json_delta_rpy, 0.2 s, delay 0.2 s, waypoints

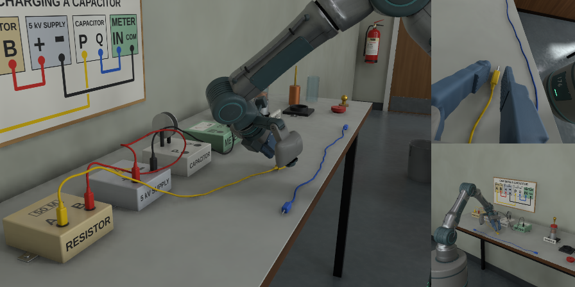R 523 111 892, -7 -76 -65, -100 5 5, 23. Base. Camera -41 943 1237, 66 -69 -31, -72 -69 1

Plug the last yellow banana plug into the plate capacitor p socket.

{"arm": {"position": {"x": 0.0, "y": 0.0, "z": -10.0}, "rotation": {"roll": 0.1, "pitch": -0.3, "yaw": -0.3}}, "base": {"forward": 0.4, "left": 0.5, "turn_left": 0.0}}
